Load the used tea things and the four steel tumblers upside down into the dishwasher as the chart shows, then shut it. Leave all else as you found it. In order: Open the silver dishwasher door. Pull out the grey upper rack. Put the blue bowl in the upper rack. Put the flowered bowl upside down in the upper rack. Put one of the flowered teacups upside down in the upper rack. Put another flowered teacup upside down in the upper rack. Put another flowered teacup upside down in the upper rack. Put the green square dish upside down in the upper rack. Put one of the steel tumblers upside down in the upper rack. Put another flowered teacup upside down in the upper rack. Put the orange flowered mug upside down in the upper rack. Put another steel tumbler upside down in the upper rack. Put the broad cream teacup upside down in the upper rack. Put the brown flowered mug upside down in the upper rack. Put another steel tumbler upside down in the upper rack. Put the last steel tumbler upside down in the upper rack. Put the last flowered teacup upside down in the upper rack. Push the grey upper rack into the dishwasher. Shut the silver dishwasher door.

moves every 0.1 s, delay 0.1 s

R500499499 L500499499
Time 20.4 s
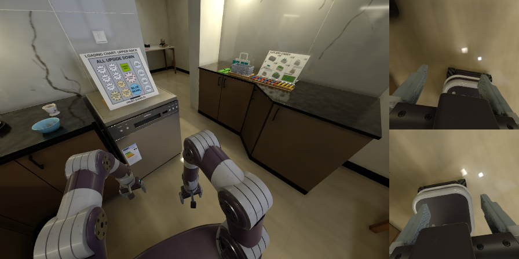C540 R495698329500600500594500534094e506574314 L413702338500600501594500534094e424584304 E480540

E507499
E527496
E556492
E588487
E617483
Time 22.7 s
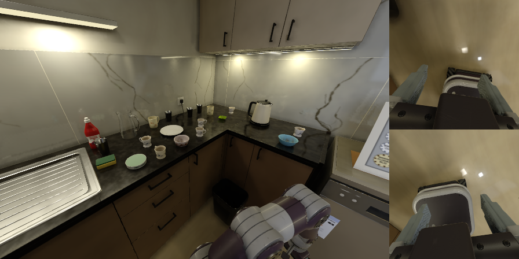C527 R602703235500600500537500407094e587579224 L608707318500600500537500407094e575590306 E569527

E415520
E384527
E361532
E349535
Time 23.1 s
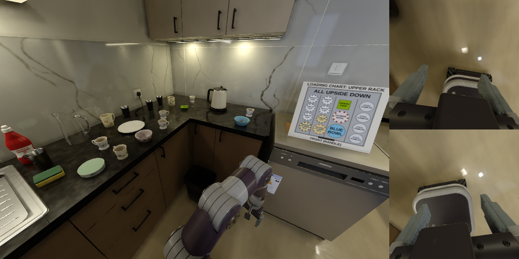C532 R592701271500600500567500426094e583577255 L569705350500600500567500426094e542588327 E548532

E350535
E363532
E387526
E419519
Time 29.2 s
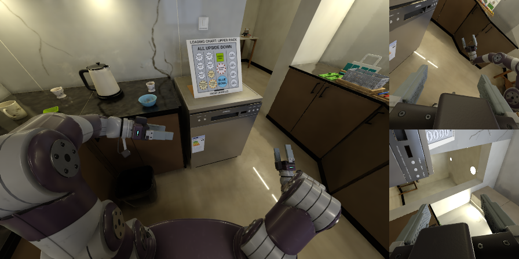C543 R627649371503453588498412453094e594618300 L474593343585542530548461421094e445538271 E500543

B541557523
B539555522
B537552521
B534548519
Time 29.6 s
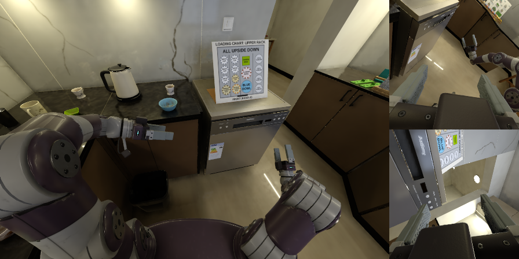C543 R627649371503453588498412453094e594618299 L475593342585542530547461421094e446538270 E500543

B531543517
B527537515
B522531513
B517524510
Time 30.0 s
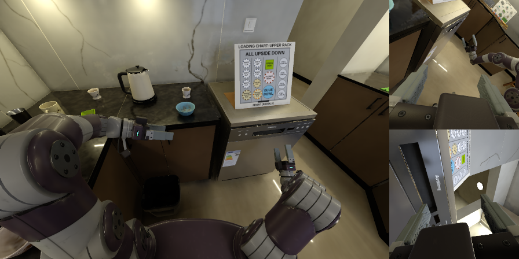C543 R627649371503453588498412453094e598618296 L475593342585542530547460421094e449538268 E500543

B513517507
B507509503
hold
hold
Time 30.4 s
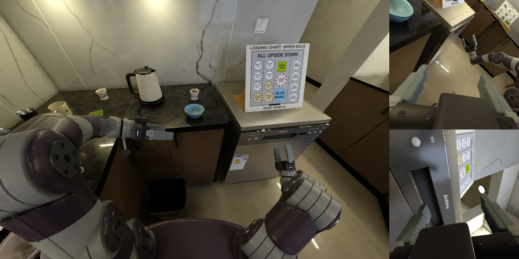C543 R627649370503453588498412453094e598618296 L475593342586542530547460421094e449538268 E500543

hold
hold
hold
hold
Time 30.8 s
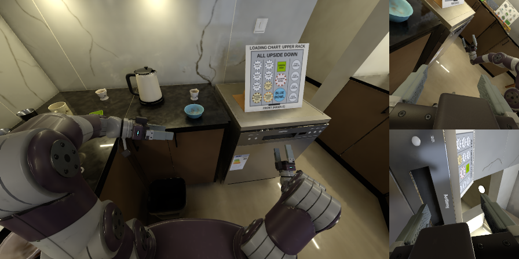C543 R627649371503453588498412453094e597618297 L475593343585542530548461421094e448538269 E500543

hold
R497496510502500500500
R494494520504500500500
R492493525505500500500
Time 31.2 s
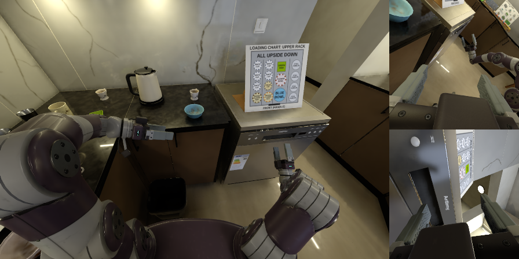C543 R626648374503451587498413452094e597619298 L475593343585542530548461421094e449538269 E500543

R493493525505500499500
R494491523505500499500
R496490520505500500500
R496489519505501500500
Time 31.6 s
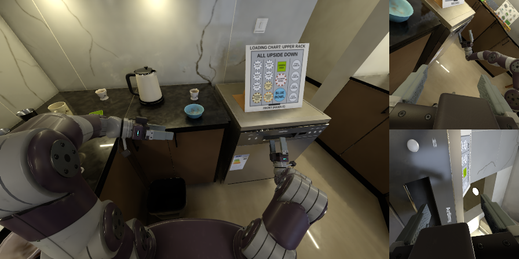C543 R624645384503445584498416445094e594623304 L475593343585542530548461421094e449538269 E500543

R497488519505501500500
R497488516504500500500
R497488512503500500500
R498488508
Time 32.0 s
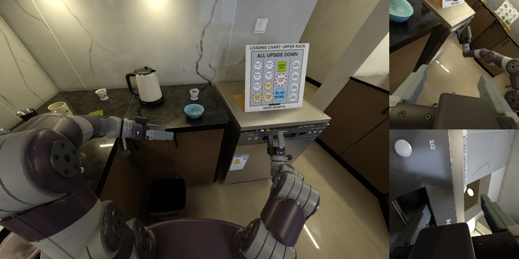C543 R623641392503440580498420440094e592626309 L475593342585542530548461421094e449538268 E500543

R498488506501500500500
R499490501
R500490496
R500489492
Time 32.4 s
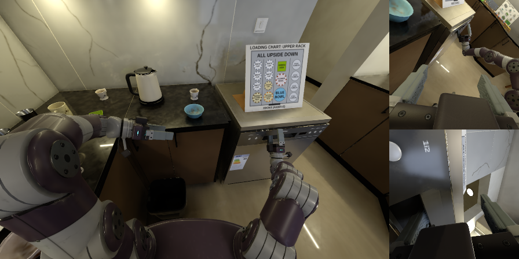C543 R622638394503439579498420439094e591624310 L475593342585542530548461421094e448538268 E500543

R500487488
R501487484
R501488479
R502488473
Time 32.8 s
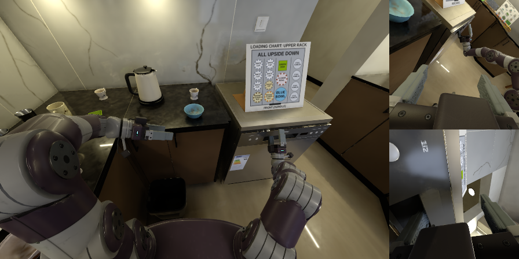C543 R622638391503440580499420440094e590621307 L474593341585542530548460421094e448538266 E500543

R502489469
R503491468502501498500
R503493470501501498500
R503494469501501498500
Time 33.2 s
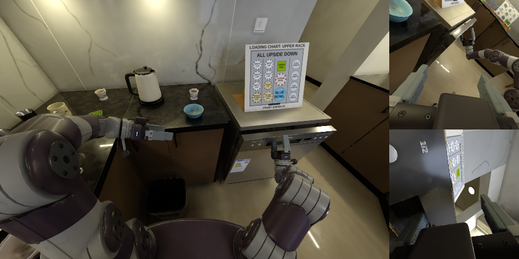C543 R624639380504442581500419442094e592618303 L474593342585542530548461421094e448538267 E500543

R503495467500501498500
R503496467500500498500
R503495469501500498500
R502495473502500498500
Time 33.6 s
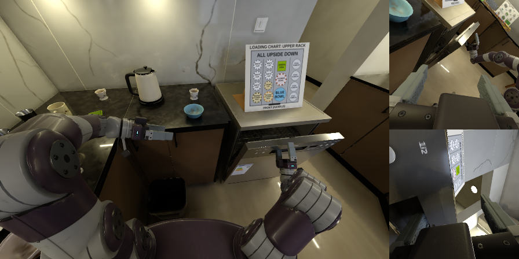C543 R625642368504446584499416446094e595615296 L474593342585542530547461421094e448538267 E500543

R502494477502500498500
R501493480502500498500
R500492483502501498500
R500491485502501498500
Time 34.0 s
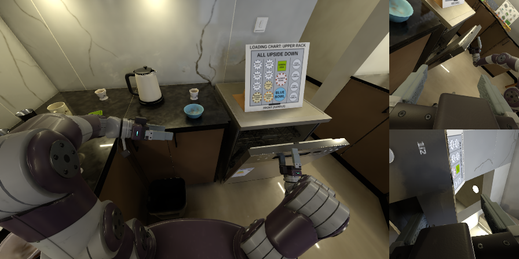C543 R627644359504448585499415448094e597614291 L474593342585542530548461421094e448538267 E500543

R500492488502500498500
R499499495500500498500
R498508500497500498500
R499514495495500499500
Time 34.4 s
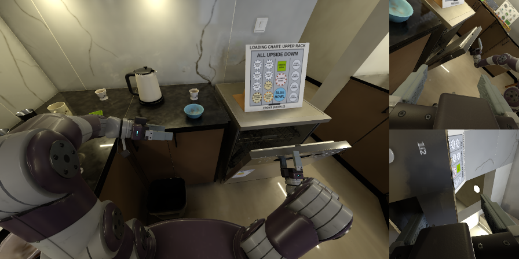C543 R627645358503450586498414450094e598614289 L474593342585542530547461421094e448538268 E500543

R502518486493500501500
R504516475492500501500
R504511468492500500500
R502506477494500500500
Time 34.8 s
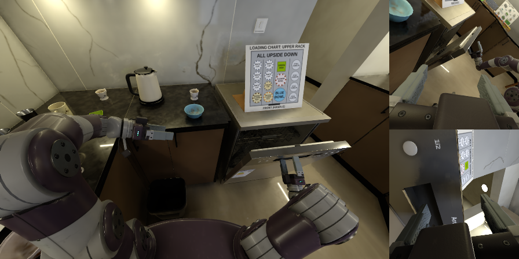C543 R629652351504459591499409459094e600614285 L475593343585542530547461421094e448538269 E500543

R500501491
hold
R499499500
hold
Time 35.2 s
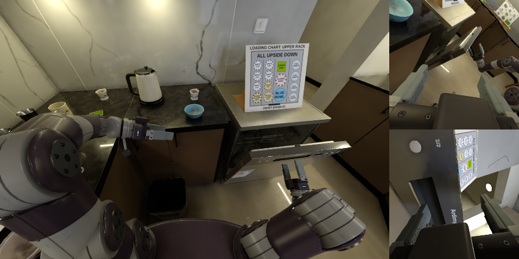C543 R629653347504463593499407463094e601613281 L475593343585542530547461421094e449538269 E500543

hold
R502485485495499502496
R503472473488499505472
R498463474480498507500
R490465487474497509466
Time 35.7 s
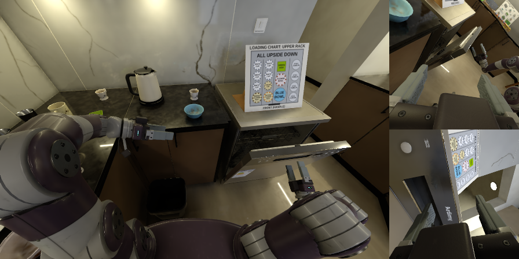C543 R630648341505471595502404471066e600603275 L475593343585542530547461421094e448538269 E500543

R482470503471496508500
R475476517470496507472
R469481531469497505500e458438509 Le500501500
R464486539468497503494e463442515 Le500501499
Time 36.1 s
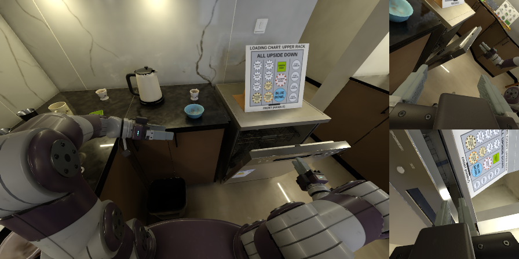C543 R625637340503505600513401504017e586574271 L475593343585542530547461421094e449538269 E500543

R459490544468496501500e464453517 Le500501499
R457493545468496500500
R457493541469497498500
R460492533471497496500
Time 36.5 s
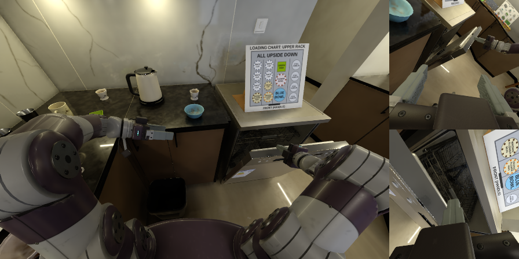C543 R610632357498548588516414548000e571554277 L475593343585542531548461421094e449538269 E500543

R465492524473497494500
R470495516475498494500
R478505514480499494500
R488524517487500495500
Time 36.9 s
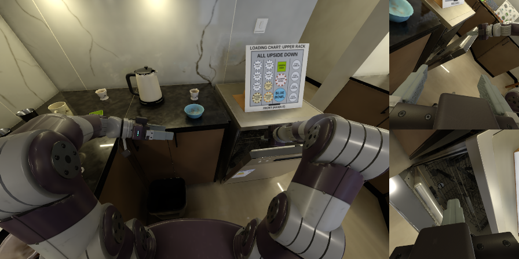C543 R592630370500582557508443582000e564546286 L475593343585542531548461421094e449538269 E500543

R496538520494500498500
R500539519
R501529514
R501513506
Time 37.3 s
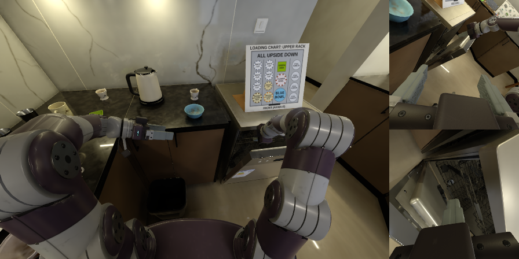C543 R589641378503588547506453588000e566552299 L475593342585542531548461421094e449538268 E500543

hold
hold
hold
R502501492
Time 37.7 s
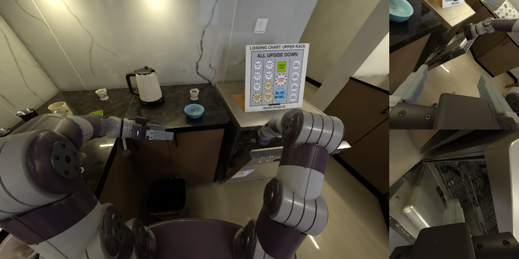C543 R589646381503588547506453588000e566554302 L475593342585542530547461421094e449538268 E500543

R503502484500499500500
R503503481500500500500
R502503481
R503504479499502500500
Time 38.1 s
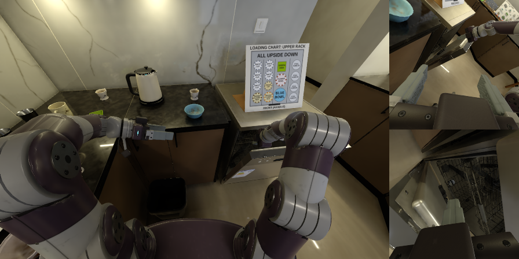C543 R590648376503588547506453588000e567553299 L475593342585542530547461421094e449538269 E500543

R503505473499502500500
R504507465499503500500
R505511455499503500500
R506515448499504500500
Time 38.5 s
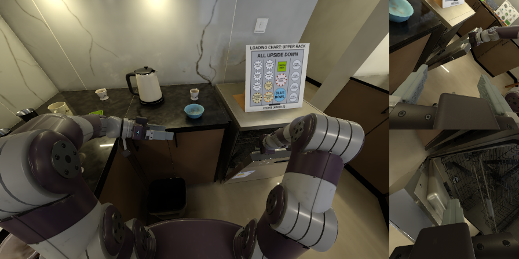C543 R592650365505588547508453588000e566551293 L475593342585542530547460421094e449538268 E500543

R506518443498505501500
R506520444498505501500
R506521448498505500500
R505521451498506500500e498507481
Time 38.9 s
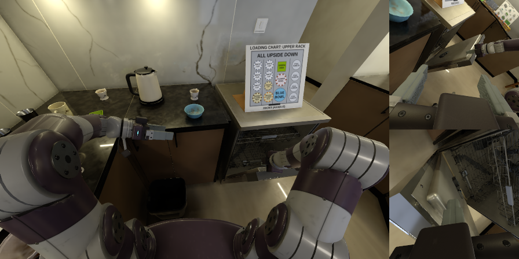C543 R595657343507589546514454588000e565552282 L475593342585542530547461421094e449538268 E500543

R505522452498506501500e501508484 Le500501499
R505524452498505501500e502511485 Le500499499
R505526454498505500500e505512487 Le500498500
R505527455498506500500e510512492
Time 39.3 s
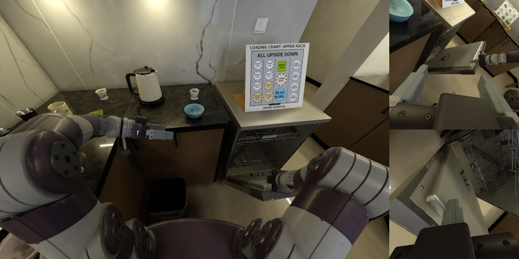C543 R598666324510589544521455587000e565556273 L475593343585542530547461421094e449538268 E500543

R505529455497506500500e514513493 Le500500499
R505531456497506501500e517516492 Le500499500
R505532458498505501500e520519491 Le500498501
R504532460498505501500e524520490
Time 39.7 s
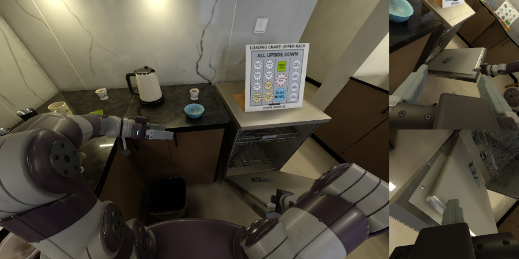C543 R600677308513590541527456586000e570562270 L475593343585542530547461421094e449538269 E500543

R504534460497506500500e527523489 Le500501499
R504536461497506500500e529527486 Le500499500
R504537462497506501500e531530482
R505538464497506501500e527533479 Le500501499
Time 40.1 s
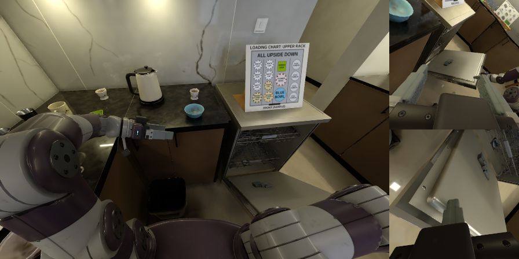C543 R602693290516591539534458584000e581573264 L475593343585542530547461421094e449538269 E500543

R505539466497506501500e524535477 Le500500499
R505540468498505501500e523537475 Le500498500
R505540470498505501500e520538474 Le500498500
R505537474498505500500e514536477 Le500498500
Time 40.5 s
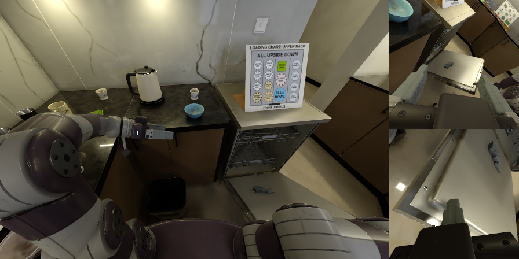C543 R604707277518591536541460582000e593587254 L475592343585542530547461421094e449538269 E500543

R504531478498504500500e512531481 Le500498500
R504525483498503500500e508525485 Le499499500
R503521487498503500500e504520490 Le500500501
R502516490
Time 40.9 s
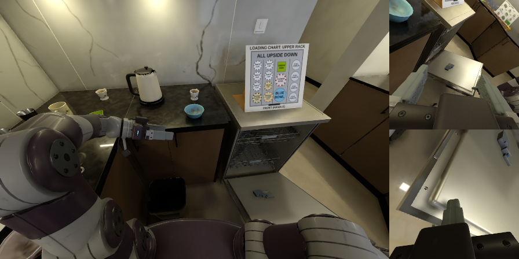C543 R605724266519592534546461580000e598602245 L475593343585542530547461421094e449538269 E500543

R501513492499502500500
R501510494
R501507495
R501504497499501500500
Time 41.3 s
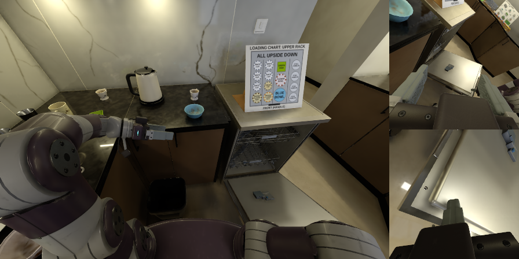C543 R606730263520592533548462579000e599608242 L475593343585542530547461421094e449538269 E500543

hold
hold
hold
R503485503501499499500
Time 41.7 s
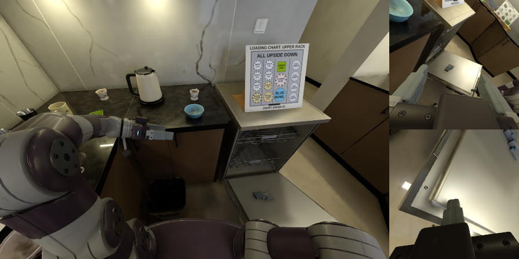C543 R606731262520593532549462579000e599609242 L475593343585542530547461421094e449538269 E500543

R507470507501498498510
R514464516502497497508
R520463524504495495515
R523459532506493494500
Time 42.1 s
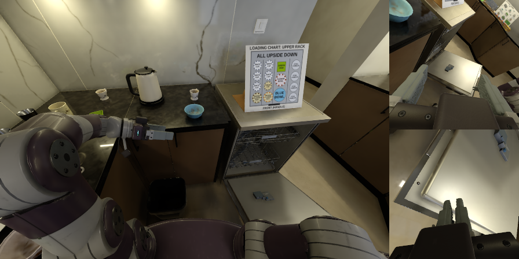C543 R608723264521592533547461579010e598599245 L475593343585542531548461421094e449538269 E500543

R524455537507493493516
R523453541508493493500
R520453544508492494513
R517453546508492494500
